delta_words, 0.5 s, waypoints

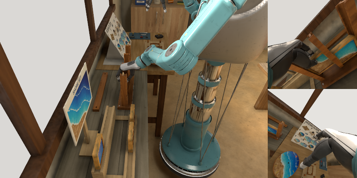R 142 368 1295, 0 100 0, -96 0 29, 96, tips 15 -12 123, 21 106 124, 4 106 125. L -53 610 856, -21 98 0, 98 21 -5, 10, tips 16 -36 123, 20 -60 125, 4 -61 125. Base. Camera 761, 0 62 79, 100 0 0

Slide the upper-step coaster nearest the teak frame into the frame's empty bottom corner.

R right 0 L down 40 tipaway 0 open 3t500502500i500498500m500499500 B500500500
